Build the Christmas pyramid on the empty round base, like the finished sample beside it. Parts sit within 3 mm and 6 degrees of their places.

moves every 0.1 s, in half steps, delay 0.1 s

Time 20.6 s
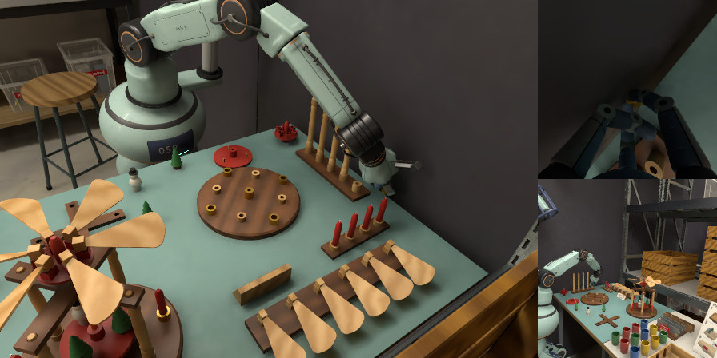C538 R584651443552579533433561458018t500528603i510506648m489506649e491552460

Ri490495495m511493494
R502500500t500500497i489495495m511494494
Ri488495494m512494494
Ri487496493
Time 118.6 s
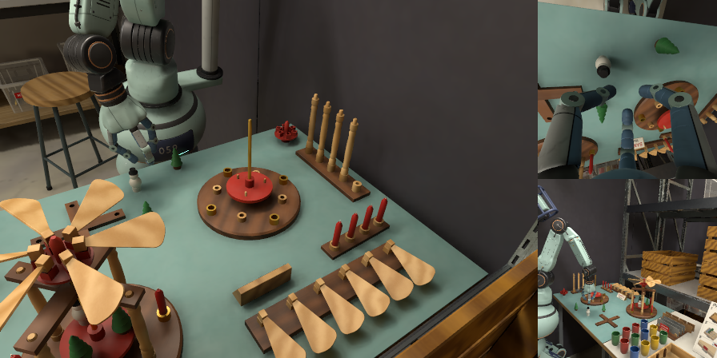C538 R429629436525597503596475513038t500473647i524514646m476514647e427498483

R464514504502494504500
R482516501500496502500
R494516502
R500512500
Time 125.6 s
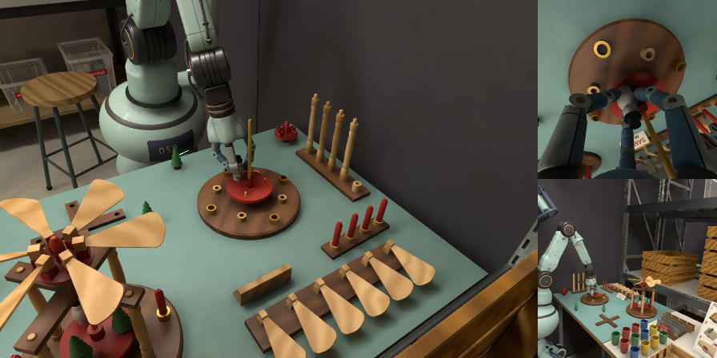C538 R486636434522597492587477457023t500482646i516510646m482511646e444502478

R500500500t500509496i489492494m511495495
Rt500510496i487491493m512494495
Rt500508497i490493495m509495496
Rt500502499i496498499m503498499
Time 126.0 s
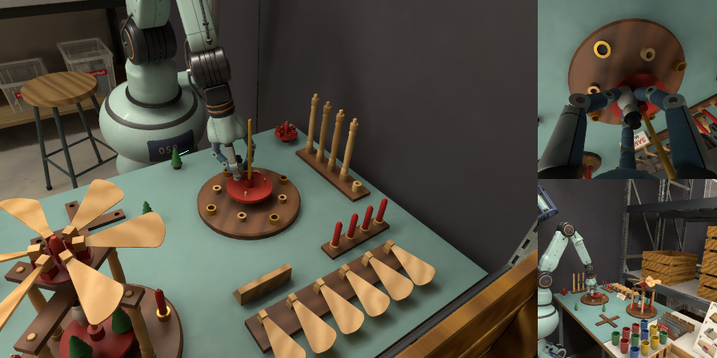C538 R486636435522597492587476457023t500482646i517510646m482511646e444502478

Rt500499500i501501500m499500500
Rt500497500i503502500m497502500
Rt500495500i504503500m496503500
Rt500490500i508504500m492504500
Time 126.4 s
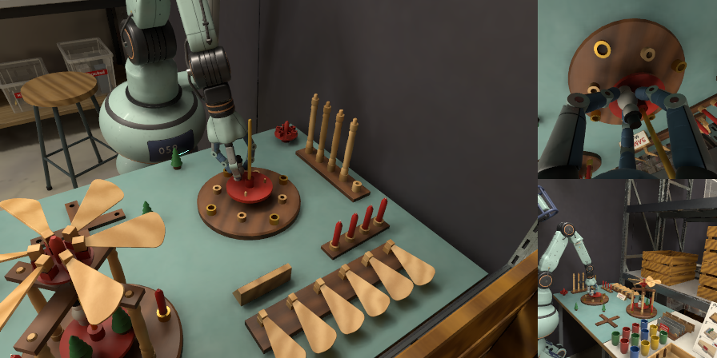C538 R486636435522597492587476457028t500479646i519511646m480512646e444502478

Rt500492500i506503500m495502500
hold
R500498500
R498486500m500500501
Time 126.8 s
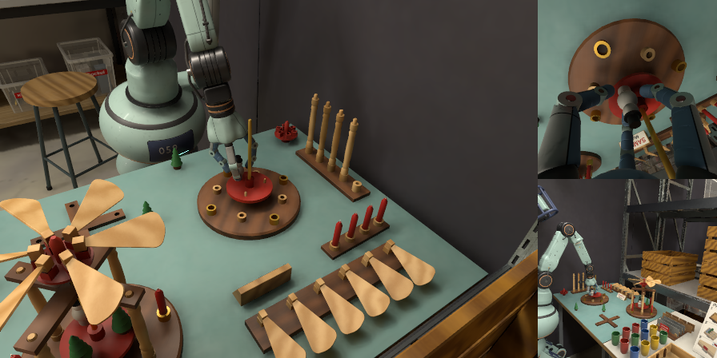C538 R486636435522597492587476457042t500471646i525515646m475514646e444502478

R496468502t500500501
R492444503
R490430501
R488436497500500502500
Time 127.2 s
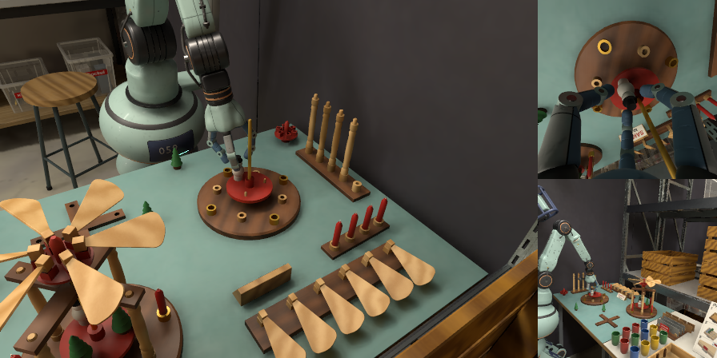C538 R485627435522597492587476457042t500471647i525515646m474515647e440499484

R482452493498500506500
R463472480495498512500
R442490466495498518500
R421508451494498526500
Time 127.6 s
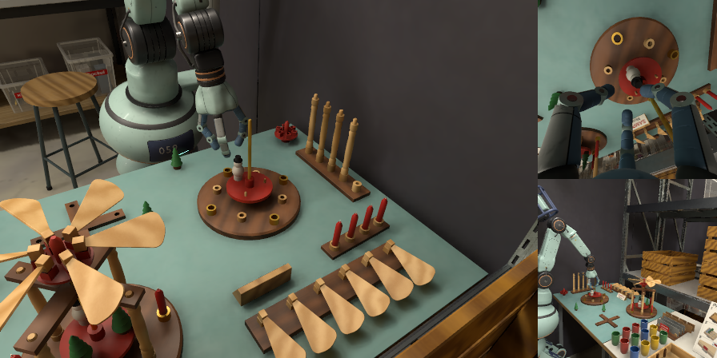C538 R479618432517598490589480458042t500471647i525515646m474515647e434496491

R406522442492496532500
R400532439490496533500
R400534441490496533500
R411532448492496530500
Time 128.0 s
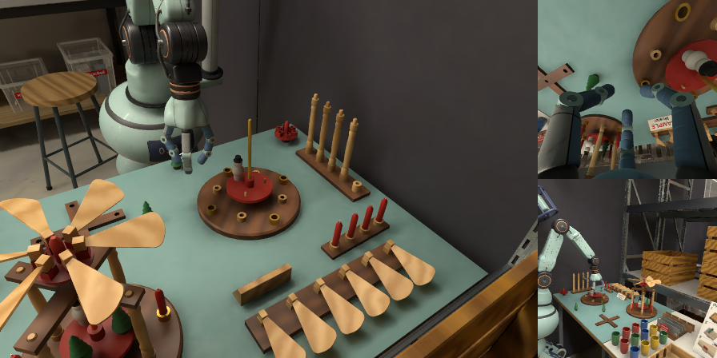C538 R458623420496599484592498461042t500471647i525515646m474515647e436498486

R425530455492498526500
R440526464493498522500
R452522471495498518500
R467520480497500512500
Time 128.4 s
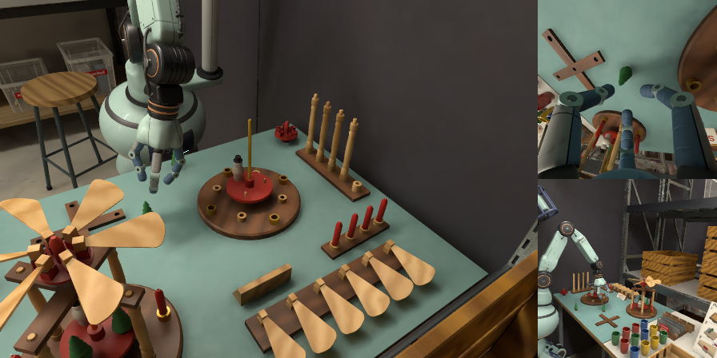C538 R442629411480596480592512463042t500471647i525515646m474515647e437501477

R479520487497500508500
R490518493
R498514500
R500510502
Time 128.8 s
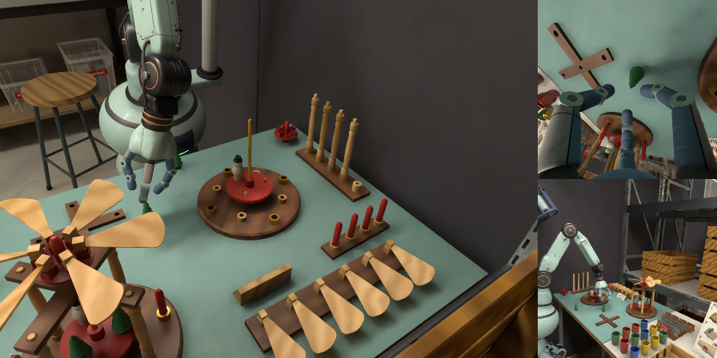C538 R438633408475595479592516463042t500471647i525515646m474515647e438504472

R500506500
hold
hold
hold
R498512500500500502500t500503499i498499500m504498499
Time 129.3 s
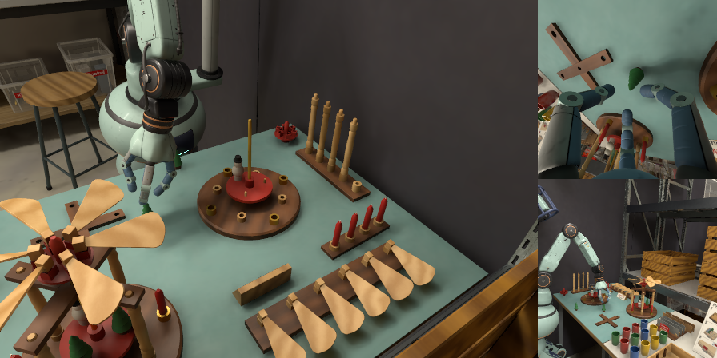C538 R438634408475594479592516463042t500471647i525515646m474515647e439504471

R498526500t500510497i490494497m511494496
R500546498500500502500t500504499i497498500m504498499
R500558498t500509497i489493496m511494496
R500550500t500497502i503502502m496502502
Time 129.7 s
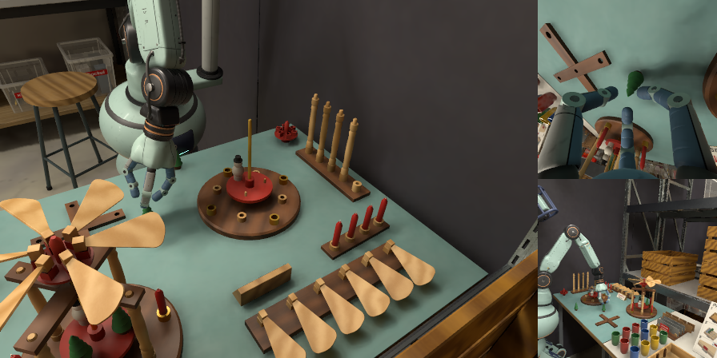C538 R438639408474594479591517463028t500477645i519511645m481511645e440507467

R500534502
R500516500
R500506500
Rt500499500
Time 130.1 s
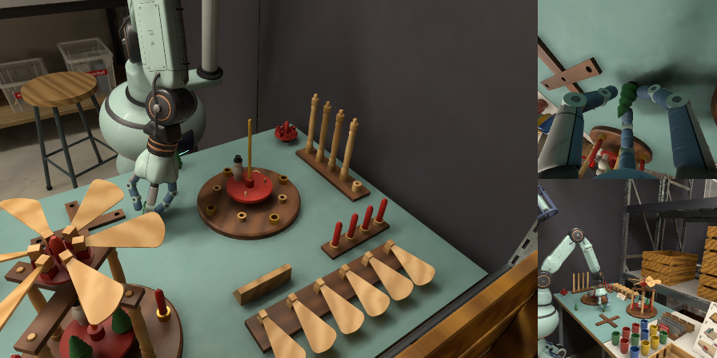C538 R438648408474594479591517463033t500475647i521513646m479512646e443511461

hold
Rt500506500i495497500m505497500
Rt500507500
Rt500509496i489493495m511494495
Rt500505500i496497500m504498500
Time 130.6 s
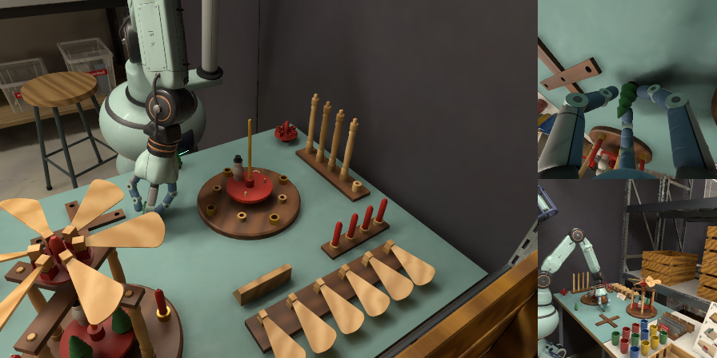C538 R438648408474594479591517463028t500478647i519512647m480511647e443511461

Rt500504500i497498500m503498500
Rt500510496i490494495m511493495
Rt500522488i475486483m526485482
Rt500528481i468481473m533480472
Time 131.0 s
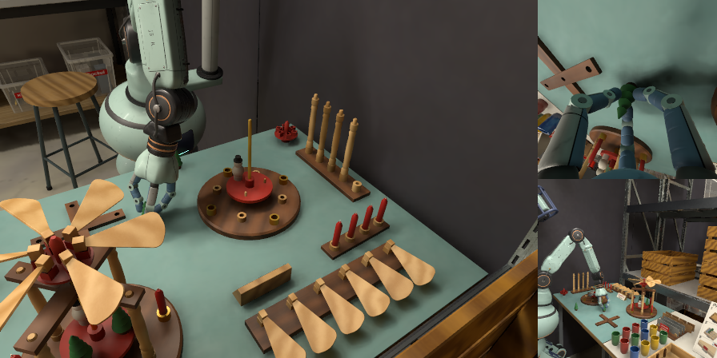C538 R438647408474594479591517463020t500482647i515509646m484509646e442511461

R500498500t500526483i471483477m531481474
R498486500t500527482i474484479m530480475
R498470500t500527482m530478474
R506440500498504498500t500526483i481488485m528475473
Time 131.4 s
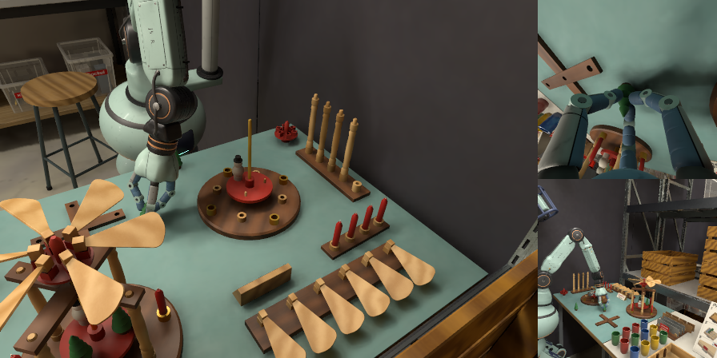C538 R438646408474594479591517463009t500486644i505504641m489512644e442510462

R520412499496510496500t500519488i482490485m523483479
R544404495498514496500t500494506i511507509m493501506
R540440495502510498500t500499501i501501503m501496500
R518480497t500493504i510507508m492501505
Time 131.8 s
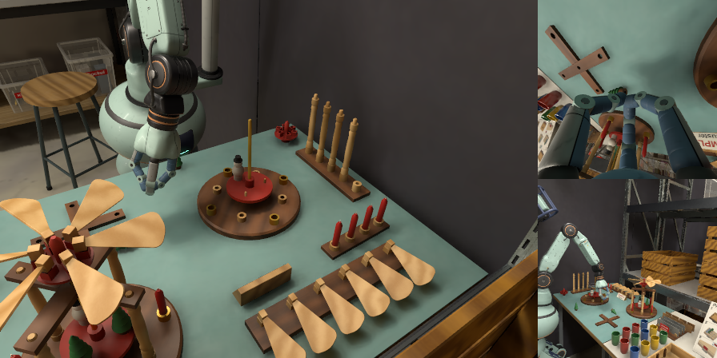C538 R443629408475594478589514457000t500491643i503501639m495507642e439503474

Rt500497502m495501503
Ri506504504m495502503
hold
R500500500
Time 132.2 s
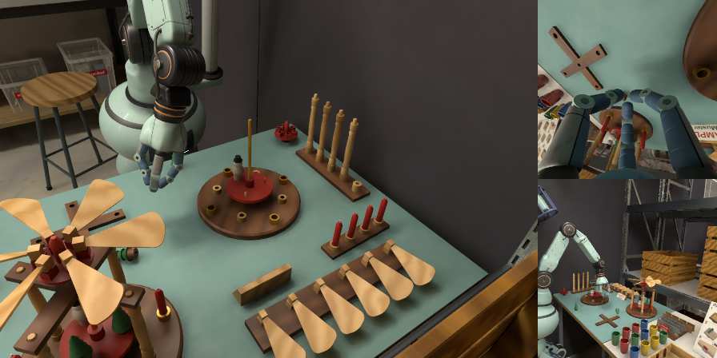C538 R445627407474595480589515456012t500485647i511507646m488507647e439503475

hold
hold
hold
hold
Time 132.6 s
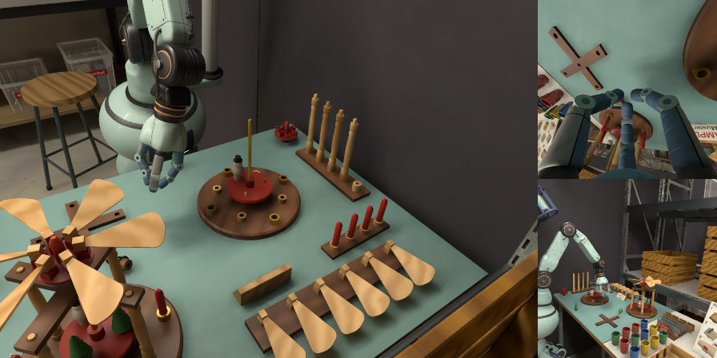C538 R445627407474595480589515456012t500486647i512507647m487507647e439503475

hold
hold
hold
hold
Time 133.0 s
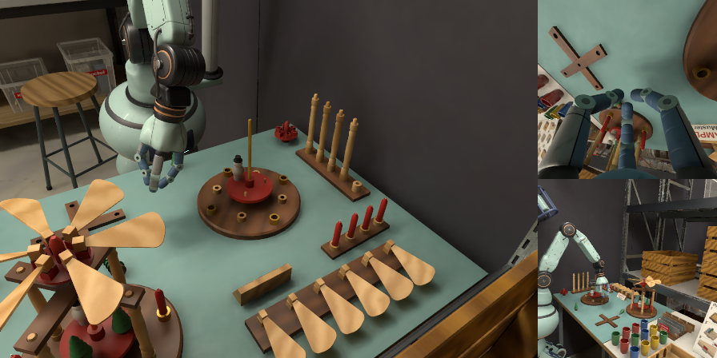C538 R445627407474595480589515456012t500486647i512507647m487507647e439503475

hold
hold
hold
R500492500t500490500i509505500m491505500
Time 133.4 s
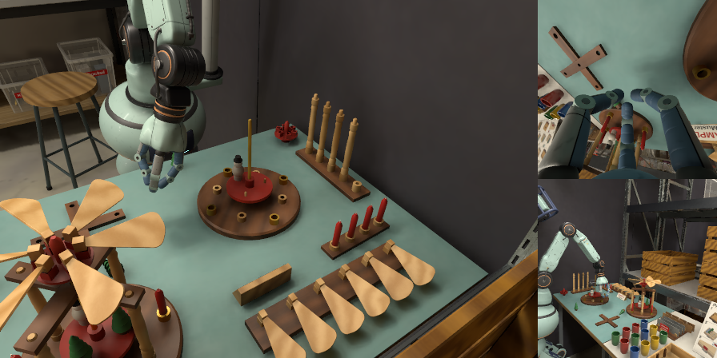C538 R445627407474595480589515456012t500486647i512507647m487507647e439503475

R498486496498502498500
R491492485497504490500
R480504473493508482500
R469520456490514471500i502501500
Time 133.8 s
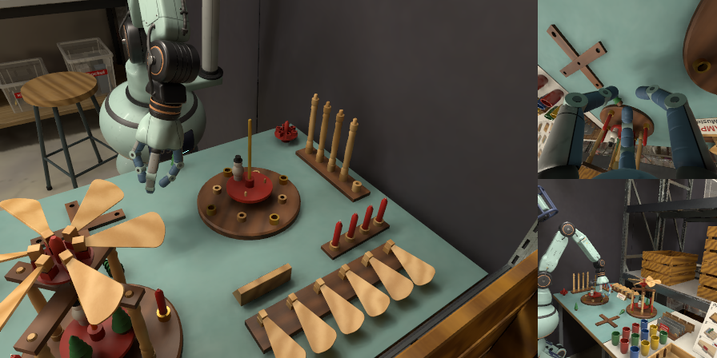C538 R444625405479595479588509454031t500476647i520511647m479512647e438502476

R461530445488518463500
R462532443488520463500
R465530448490518467500
R469530452492516467500
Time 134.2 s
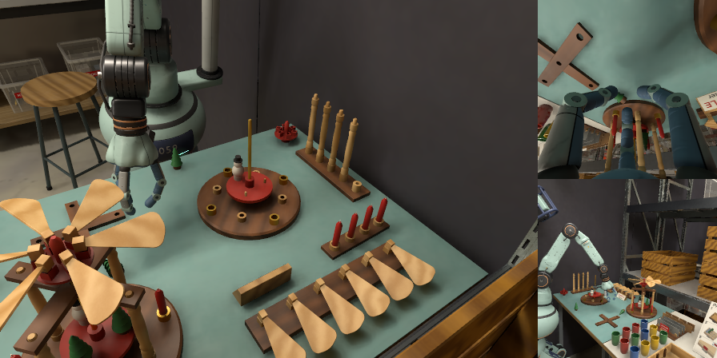C538 R436631394499596472580484442033t500476647i521512647m478512647e433504469

R467530452492516467500
R467532450492516465500
R471530452492514467500
R473526456494512472500
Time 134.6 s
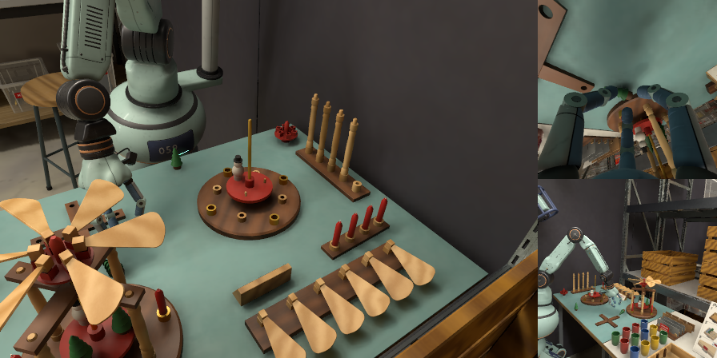C538 R429638383518593467566464434033t500476647i521512647m478512647e427510458

R478522465495510478500
R486520475497506484500
R493518486499504490500
R496518494498502496500
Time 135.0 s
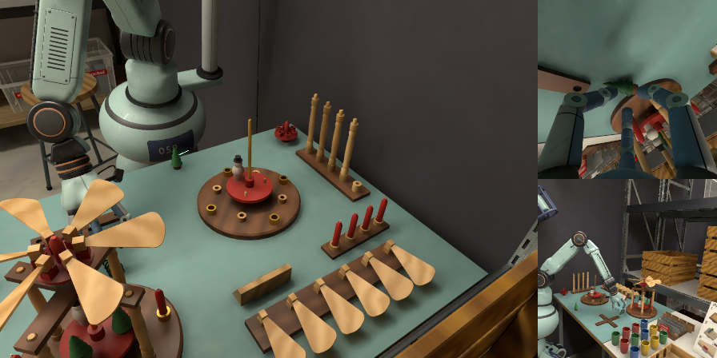C538 R425643376529588463556453432033t500476647i521512647m478512647e421517450

R500514500
R502510502
hold
hold
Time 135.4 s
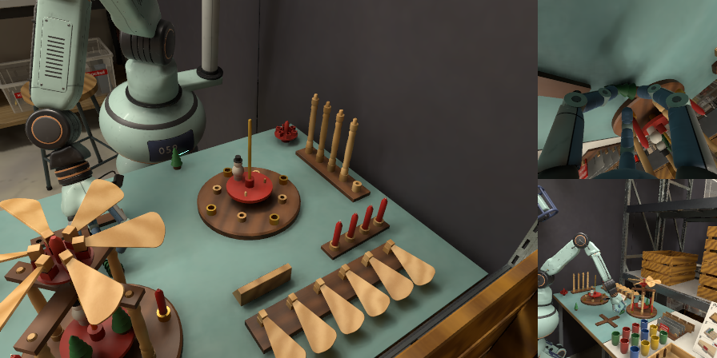C538 R425646376530588462555452432033t500476647i521512647m478512647e420519448

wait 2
Rt500517498
Rt500526489
Rt500531480
Rt500529476
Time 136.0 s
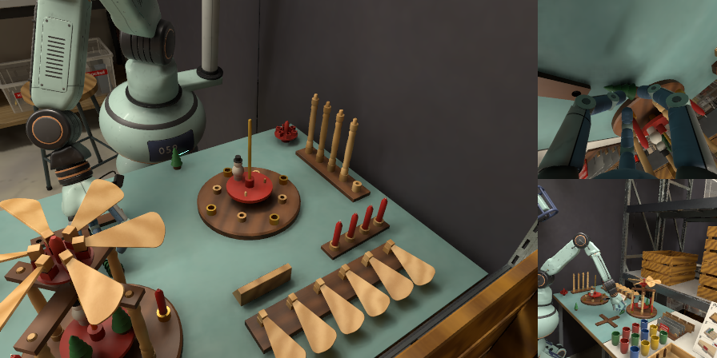C538 R425646376530588462555452432020t500495641i521512647m478512647e420519448

Rt500523477
Rt500518481
Rt500513484
Rt500507487
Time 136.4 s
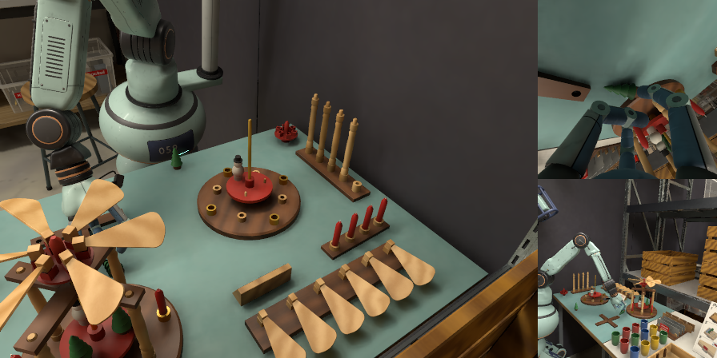C538 R425646376530588462555452432033t500524614i521512647m478512647e420519448

Rt500503491
Rt500500495
Rt500499496
Rt500499496
hold
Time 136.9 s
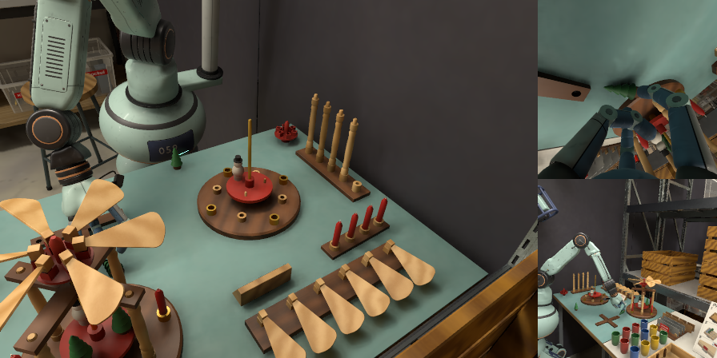C538 R425646376530588462555452432035t500527601i521512647m478512647e420519448

R498502498498496498500
R496506498498492496500
R494510498496488496500
R492512497494484494500
R492514497492482494500t500501501
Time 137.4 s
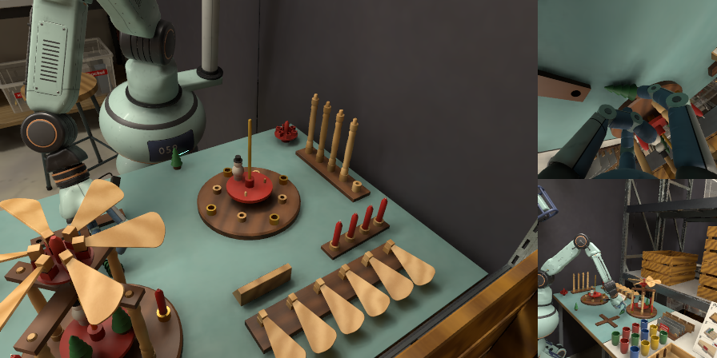C538 R425647376534586463557450435035t500527599i521512647m478512647e418520446

R492514495492482494500
R494518498494486494500t500501502
R496522500496492496500t500500502
R498524500
